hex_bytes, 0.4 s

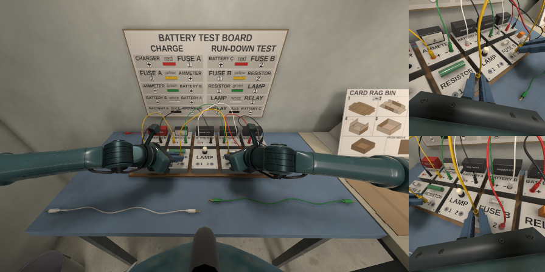R 93 371 353, -37 65 67, 88 0 48, 10. L -95 375 350, 56 62 55, 70 1 -71, 10. Base. Head 0 38. Camera 468, 0 62 79, 100 0 0

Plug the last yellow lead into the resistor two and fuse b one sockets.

7B38088087FF8207FFFF97EB7F581F7F081A7EDFEF800800800800800
